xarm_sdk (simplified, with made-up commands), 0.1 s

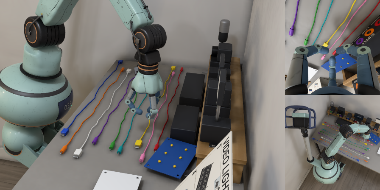R 421 -261 91, 0 0 -100, 100 7 0, 22, tips 0 -19 133, 17 9 132, -16 9 132. Base. Camera 603 -1222 652, -18 88 -45, 98 22 3
arm.set_servo_cartesian([421.0, -260.6, 91.3, -179.9, 0.2, 94.0])
arm.set_gripper_position(129)
arm.move_thumb(0.0, -18.8, 132.8)
arm.move_index(16.5, 9.2, 132.4)
arm.move_middle(-16.2, 9.5, 132.4)
base.move(0.0, 0.0, 0.0)

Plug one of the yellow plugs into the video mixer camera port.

arm.set_servo_cartesian([419.4, -263.0, 72.3, -179.9, 0.2, 95.5])
arm.set_gripper_position(130)
arm.move_thumb(0.0, -18.8, 132.9)
arm.move_index(16.8, 9.2, 132.5)
arm.move_middle(-15.5, 9.1, 132.9)
base.move(0.2, 0.3, 0.0)
